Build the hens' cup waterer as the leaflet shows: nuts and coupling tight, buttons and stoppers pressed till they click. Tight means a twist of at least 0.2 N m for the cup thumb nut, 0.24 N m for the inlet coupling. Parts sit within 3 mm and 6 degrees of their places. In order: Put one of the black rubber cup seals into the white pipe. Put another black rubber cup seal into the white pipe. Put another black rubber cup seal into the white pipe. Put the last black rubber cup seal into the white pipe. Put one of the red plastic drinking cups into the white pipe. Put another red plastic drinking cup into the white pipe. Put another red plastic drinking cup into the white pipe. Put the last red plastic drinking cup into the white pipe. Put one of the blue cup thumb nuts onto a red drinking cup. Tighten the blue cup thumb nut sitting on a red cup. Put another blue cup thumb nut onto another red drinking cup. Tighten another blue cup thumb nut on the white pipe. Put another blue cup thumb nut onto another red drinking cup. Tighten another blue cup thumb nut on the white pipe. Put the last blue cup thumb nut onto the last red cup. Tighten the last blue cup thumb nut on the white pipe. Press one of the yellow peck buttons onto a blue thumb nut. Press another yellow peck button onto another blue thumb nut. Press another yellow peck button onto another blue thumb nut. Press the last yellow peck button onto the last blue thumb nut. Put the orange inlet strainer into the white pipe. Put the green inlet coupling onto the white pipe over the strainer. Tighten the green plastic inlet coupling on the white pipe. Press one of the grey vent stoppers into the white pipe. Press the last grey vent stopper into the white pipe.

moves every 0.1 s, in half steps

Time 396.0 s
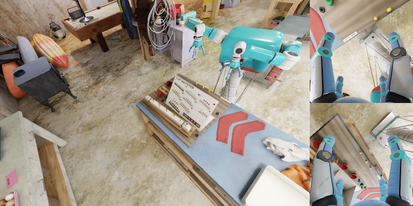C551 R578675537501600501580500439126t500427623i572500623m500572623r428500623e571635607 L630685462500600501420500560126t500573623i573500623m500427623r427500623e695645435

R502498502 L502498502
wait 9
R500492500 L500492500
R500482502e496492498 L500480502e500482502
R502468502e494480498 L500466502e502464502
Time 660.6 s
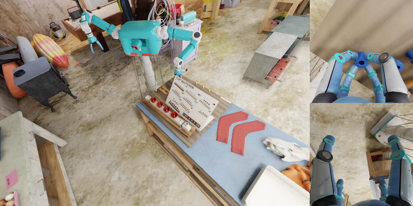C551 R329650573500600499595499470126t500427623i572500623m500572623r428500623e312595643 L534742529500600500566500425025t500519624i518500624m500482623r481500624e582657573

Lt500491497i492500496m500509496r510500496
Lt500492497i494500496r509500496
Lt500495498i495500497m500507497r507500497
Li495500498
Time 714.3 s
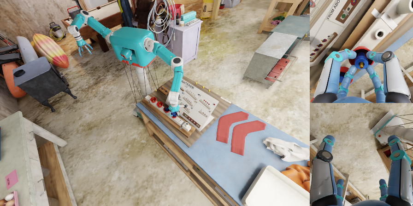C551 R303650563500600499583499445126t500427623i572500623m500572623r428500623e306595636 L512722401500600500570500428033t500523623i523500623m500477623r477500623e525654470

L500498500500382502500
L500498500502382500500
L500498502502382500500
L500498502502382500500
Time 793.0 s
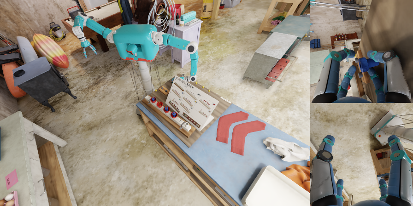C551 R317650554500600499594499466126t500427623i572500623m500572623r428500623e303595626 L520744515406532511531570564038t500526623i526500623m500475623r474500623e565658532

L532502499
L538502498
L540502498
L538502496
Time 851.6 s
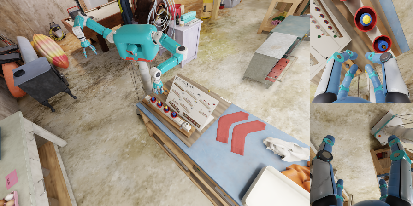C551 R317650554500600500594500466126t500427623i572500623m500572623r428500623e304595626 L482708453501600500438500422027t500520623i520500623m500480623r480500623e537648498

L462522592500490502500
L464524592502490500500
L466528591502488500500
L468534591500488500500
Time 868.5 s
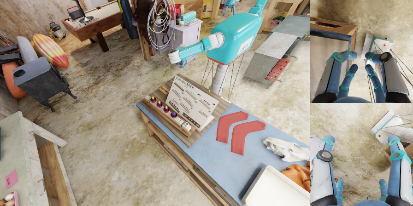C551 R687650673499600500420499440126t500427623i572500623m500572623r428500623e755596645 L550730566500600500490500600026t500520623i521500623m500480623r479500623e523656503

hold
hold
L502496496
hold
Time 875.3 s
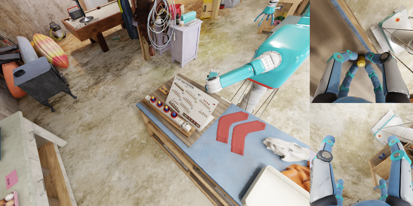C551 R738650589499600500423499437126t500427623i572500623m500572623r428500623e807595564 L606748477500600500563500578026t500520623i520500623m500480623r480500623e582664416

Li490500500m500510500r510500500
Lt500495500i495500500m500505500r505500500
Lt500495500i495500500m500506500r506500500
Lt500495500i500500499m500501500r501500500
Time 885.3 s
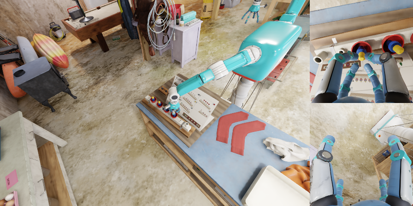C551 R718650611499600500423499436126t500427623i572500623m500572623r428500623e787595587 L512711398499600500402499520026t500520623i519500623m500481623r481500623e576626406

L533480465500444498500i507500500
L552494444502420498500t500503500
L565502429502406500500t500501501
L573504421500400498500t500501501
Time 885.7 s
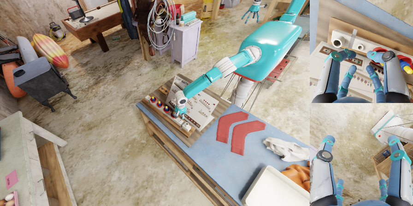C551 R718650611499600500423499436126t500427623i572500623m500572623r428500623e787595587 L524711385499600500409499459035t500524623i524500623m500476623r476500623e582619402

L575504419500398498500
L573506419502396498500
L573506419502398498500
L573506419500398498500
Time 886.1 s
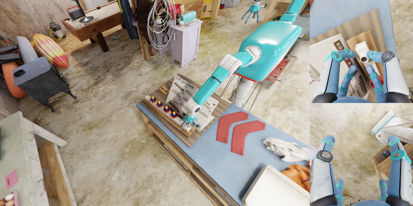C551 R718650611499600500423499436126t500427623i572500623m500572623r428500623e787595587 L541712367500600500465500406035t500524623i524500623m500476623r476500623e587614400

L573504419500398498500
L575504421502400498500e506508490
L577506425502400498500e500514492
L581508437500398500500e494510500
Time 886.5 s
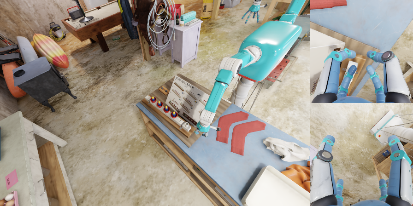C551 R718650611499600500423499436126t500427623i572500623m500572623r428500623e787595587 L557713350500600500541500409035t500524623i524500623m500476623r476500623e588615398

L592506450500398498500
L599506482502398498500
L601506514502400498500
L596504542500398498500
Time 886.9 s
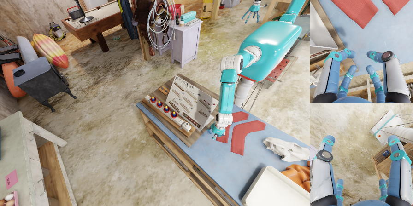C551 R718650611499600500423499436126t500427623i572500623m500572623r428500623e787595587 L579715348500600500594500465035t500524623i524500623m500476623r476500623e589613399

L585504563500398498500
L577504575502400498500
L573504579502400498500
L571504581502398498500e524462511
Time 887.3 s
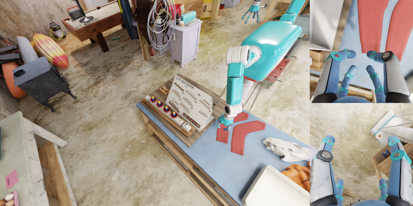C551 R718650611499600500423499436126t500427623i572500623m500572623r428500623e787595587 L596716364500600499591500541035t500524623i524500623m500476623r476500623e594602402

L570504585502398498500
L558506592502398498500
L542506592502404498500
L519506579502430500500
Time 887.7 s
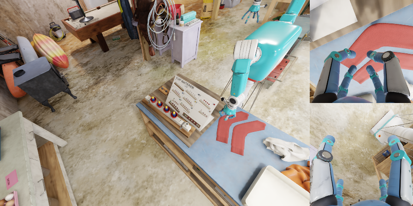C551 R718650611499600500423499436126t500427623i572500623m500572623r428500623e787595587 L607718384500600500540500592035t500524623i524500623m500476623r476500623e601595402

L500504560502456500500
L494504550502466500500
L492506552502470498500e596508446
L481508569502480498500e566526451
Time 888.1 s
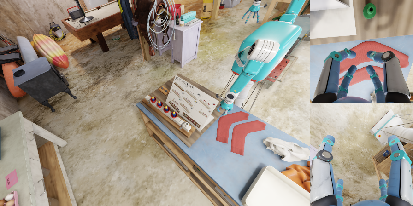C551 R718650611499600500423499436126t500427623i572500623m500572623r428500623e787595587 L606720395500600500518499598035t500524623i524500623m500476623r476500623e616594395

L459510582e505532472
L440510589e460534490
L434512589e442540496
L435510587
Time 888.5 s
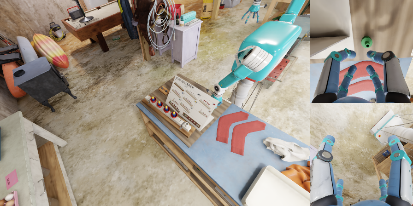C551 R718650611499600500423499436126t500427623i572500623m500572623r428500623e787595587 L593723416500600500515500599035t500524623i524500623m500476623r476500623e611602391

L437510585
L435510585
L433510587
L433510587
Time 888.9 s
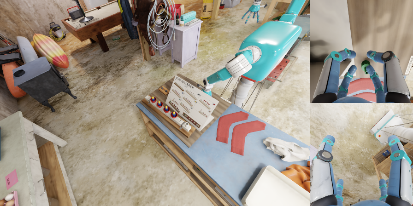C551 R718650611499600500423499436126t500427623i572500623m500572623r428500623e787595587 L579726435500600500515500599035t500524623i524500623m500476623r476500623e595612394

L435510587
L435510585
L433512585
L435512585
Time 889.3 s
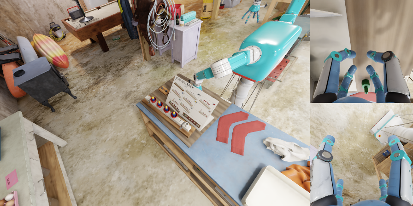C551 R718650611499600500423499436126t500427623i572500623m500572623r428500623e787595587 L564729454500600500515500599035t500524623i524500623m500476623r476500623e579621405

L435510587
L435510585e447530570
L435510585
L435510585
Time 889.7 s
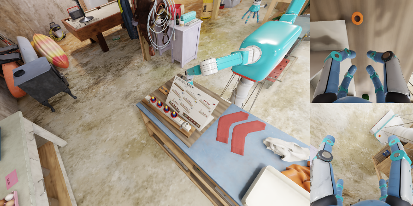C551 R718650611499600500423499436126t500427623i572500623m500572623r428500623e787595587 L550732473500600500515500599035t500524623i524500623m500476623r476500623e568629420

L437510583
L447506568
L462504550
L479502529
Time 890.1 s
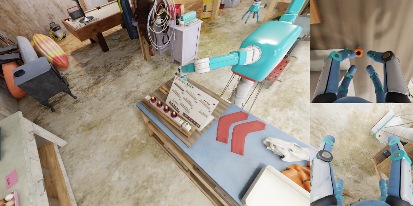C551 R718650611499600500423499436126t500427623i572500623m500572623r428500623e787595587 L539734487500600500515500599035t500524623i524500623m500476623r476500623e562635433

hold
hold
hold
hold
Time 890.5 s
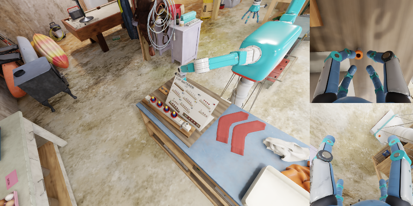C551 R718650611499600500423499436126t500427623i572500623m500572623r428500623e787595587 L539734487500600500515500599035t500524623i524500623m500476623r476500623e561636435

hold
L496512494
L492528490
L494534492e496516512
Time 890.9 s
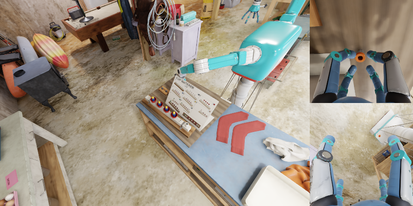C551 R718650611499600500423499436126t500427623i572500623m500572623r428500623e787595587 L538739486500600500515500599035t500524623i524500623m500476623r476500623e561638435

L498530496e497512514
L498516500
L500504498
hold
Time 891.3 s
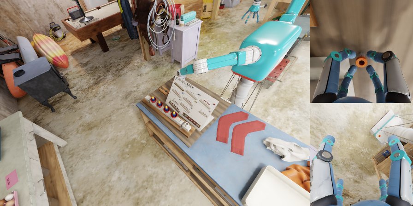C551 R718650611499600500423499436126t500427623i572500623m500572623r428500623e787595587 L537742486500600500515500599035t500524623i524500623m500476623r476500623e561640437

hold
Lt500495500i497500500m500504500r504500500
Lt500489500i489500501m500511500r512500500
Lt500496498i496500498m500505498r505500498
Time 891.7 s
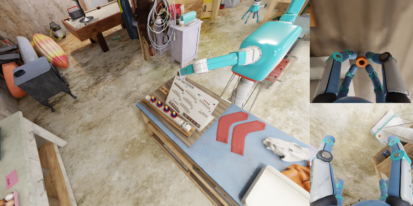C551 R718650611499600500423499436126t500427623i572500623m500572623r428500623e787595587 L537742486500600500515500599024t500518624i520500624m500481624r481500624e561640437

Lt500497500i498500500m500503500r503500500
Lt500498500i494500500m500501500r505500500
Lt500495499i494500499m500506499r506500499
Lt500494498i492500497m500508497r508500497
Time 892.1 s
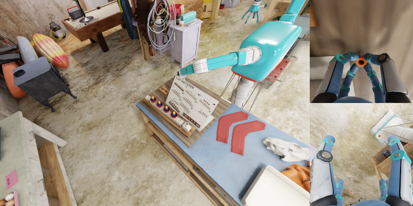C551 R718650611499600500423499436126t500427623i572500623m500572623r428500623e787595587 L537742486500600500515500599020t500516623i516500623m500483623r484500624e561640437

hold
L502494500
L502472500
L500448500
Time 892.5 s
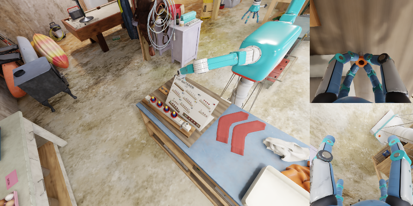C551 R718650611499600500423499436126t500427623i572500623m500572623r428500623e787595587 L537738486500600500515500599019t500516623i516500623m500484623r484500623e561638436

L502422498500506500500
L502404498500512500500
L502396498500516500500
L502394498500518500500
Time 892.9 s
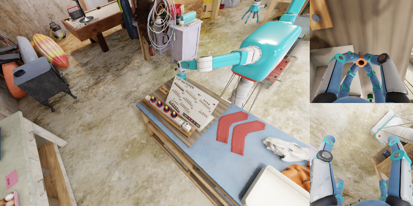C551 R718650611499600500423499436126t500427623i572500623m500572623r428500623e787595587 L537718486499600501524500597019t500516623i516500623m500484623r484500623e564629429

L502394498498518498500
L502394498498518498500
L502396500500518500500
L500396498500518500500e515468483
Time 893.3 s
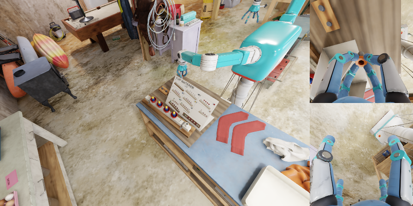C551 R718650611499600500423499436126t500427623i572500623m500572623r428500623e787595587 L538695486500600500537500593019t500516623i516500622m500484623r484500623e568622423

L498396492500520500500
L491398484500520500500
L479410467500518500500
L466424447500518500500
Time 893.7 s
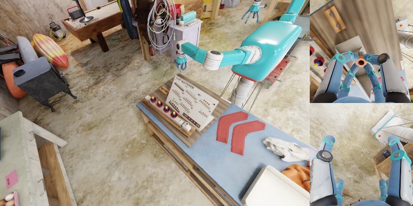C551 R718650611499600500423499436126t500427623i572500623m500572623r428500623e787595587 L534674480500600500550500587019t500516623i516500622m500484623r484500623e571617419

L455450430500518500500
L447476418498518500500
L444498414498518500500
L445512416500518502500
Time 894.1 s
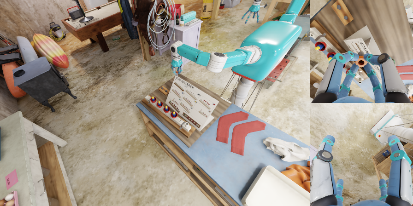C551 R718650611499600500423499436126t500427623i572500623m500572623r428500623e787595587 L522670463501600500562500579019t500516623i516500622m500484623r484500623e574617414

L449530418500518502500i495501498
L455544422500518500500
L461560430500520500500
L465572437498520502500
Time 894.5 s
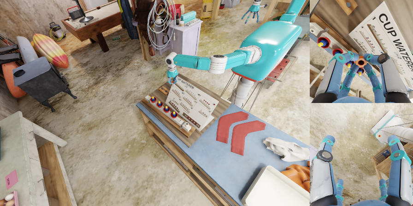C551 R718650611499600500423499436126t500427623i572500623m500572623r428500623e787595587 L513682446501600500572499569019t500516623i516500623m500484623r484500623e575619411

L472576445498518502500
L476574449500518502500
L480560459500514502500
L487542471500510502500
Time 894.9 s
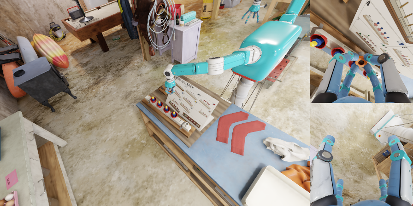C551 R718650611499600500423499436126t500427623i572500623m500572623r428500623e787595587 L508697436500600500580500560019t500516623i516500623m500484623r484500623e573622412

L493522486
hold
hold
hold
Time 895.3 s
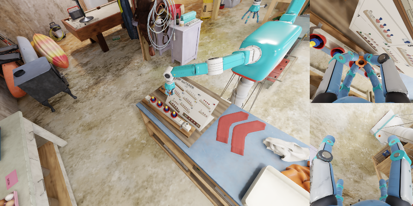C551 R718650611499600500423499436126t500427623i572500623m500572623r428500623e787595587 L507699435500600500581500559019t500516623i516500623m500484623r484500623e573623413

hold
B499500500
B491500502
B476500504
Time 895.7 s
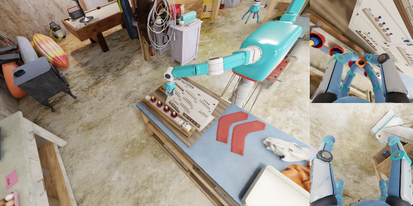C551 R719651610500600499423499436126t500427623i572500623m500572623r428500623e788595586 L509699433500600500581500559019t500516623i516500623m500484623r484500623e574623411

Li495501498r506501497 B462500507
B455500508
B456500509
B463500509
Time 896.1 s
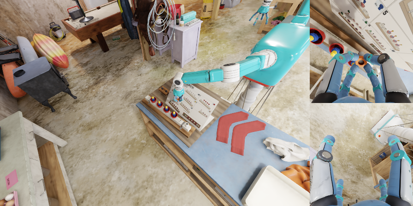C551 R731650594499600500425499434126t500427623i572500623m500572623r428500623e798595574 L524698414499600500579500561019t500516623i516500623m500484623r484500623e587623396

Li495501498r505501497 B476500507
Li495501498r505501497
Li495501499r505501498
Li495501498r505501498
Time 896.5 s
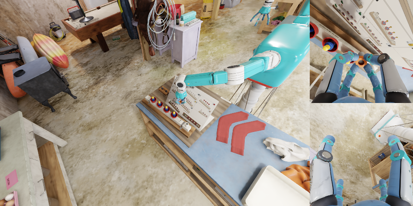C551 R731650593499600500425499434126t500427623i572500623m500572623r428500623e801595571 L526699411500600500579500561019t500516623i516500623m500484623r484500622e592623390

Li495501498r505501498
L504496494500500500500t500495498i495501498r506501498
Li495501498r506501498
Li495501498r506501498
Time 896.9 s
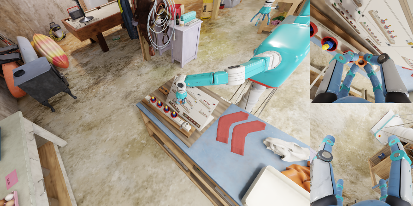C551 R731650592499600500425499434126t500427623i572500623m500572623r428500623e801595571 L526699410500600500579500561019t500515623i516500623m500484623r484500623e592623390

Li495501498r506501498
Li495501498r506501498
Li495501498r506501498
L504500490i495501498r506501497
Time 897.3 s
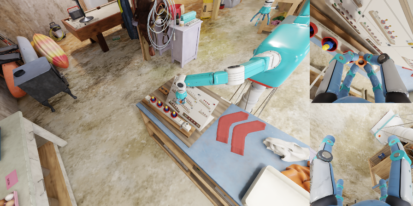C551 R731650592499600500425499434126t500427623i572500623m500572623r428500623e801595571 L526699410500600500579500561019t500515623i516500623m500484623r484500623e592623390

L505506474i495501498r506501497
L510514450i495501498r506501497
L515520427i495501498r505501498
L519524415i495501498r505501498
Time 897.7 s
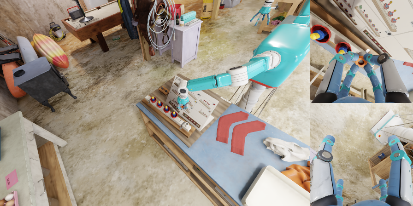C551 R731650592499600500425499434126t500427623i572500623m500572623r428500623e801595571 L529703397500600500579500561019t500515623i516500623m500484623r484500623e595623387

L518526413i495501498r505501498
L518526413i495501498r505501498
L517524415i495501498r505501498
L515520425i495501498r505501498
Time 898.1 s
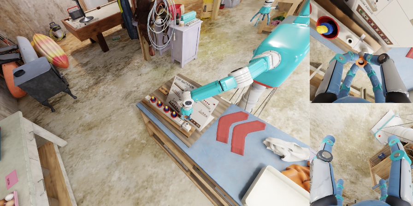C551 R731650592499600500425499434126t500427623i572500623m500572623r428500623e801595571 L532708379500600500579500561019t500515623i516500623m500484623r484500623e597623383

L512514443i495501498r505501498
L509510464i495501498r505501498
L503504484i495501498r505501498
Li495501498r505501498
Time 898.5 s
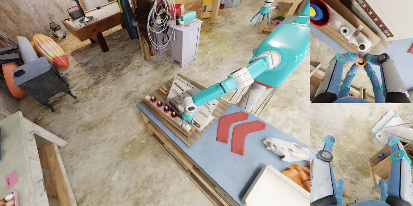C551 R731650592499600500425499434126t500427623i572500623m500572623r428500623e801595571 L534710372500600500579500561019t500515623i516500623m500484623r484500623e597624383

Li495501498r505501498
Li495501498r505501498
Li495501498r505501498
Li495501498r505501498
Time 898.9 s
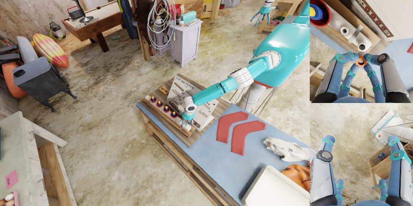C551 R731650592499600500425499434126t500427623i572500623m500572623r428500623e801595571 L534710372500600500579500561019t500515623i516500623m500484623r484500623e597624383

L500494494i495501498r505501498
L499490486i495501498r505501498
L499488484i495501498r505501498
L499490484i495501498r505501498
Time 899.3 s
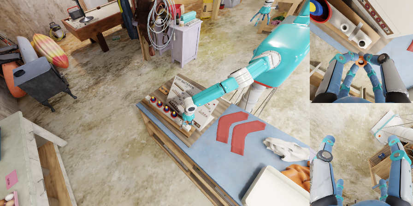C551 R731650592499600500425499434126t500427623i572500623m500572623r428500623e801595571 L533709370500600500579500561019t500515623i516500623m500484623r484500623e597624383

L500492490i495501498r505501498
Li495501498r505501498
Li495501498r505501498
Li495501498r505501498
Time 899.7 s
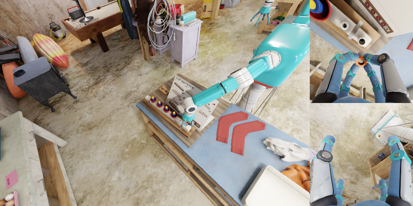C551 R731650592499600500425499434126t500427623i572500623m500572623r428500623e801595571 L533708369500600500579500561019t500515623i516500623m500484623r484500623e597624383

L502500500i495501498r505501498
L502508510i495501498r505501498
L505516522i495501498r505501498
L505522526i495501498r505501498
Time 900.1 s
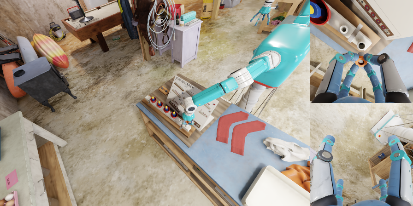C551 R731650592499600500425499434126t500427623i572500623m500572623r428500623e801595571 L534711372500600500579500561019t500515623i516500623m500484623r484500623e597624383

L507526524i495501498r505501498
L505526514i495501498r505501498
L502524504i495502498r505501498
L500524498i495502498r505502498
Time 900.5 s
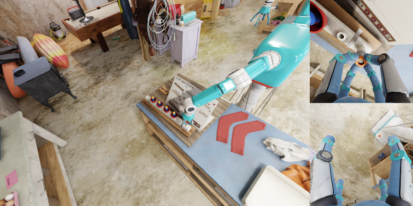C551 R731650592499600500425499434126t500427623i572500623m500572623r428500623e801595571 L535717374500600500579500561019t500515623i516500623m500484623r484500623e596625384

L500526498i495502498r505502498
L500526500i495502498r505502498
L502526500i495502498r505502498
L502516500i495502498r505502498
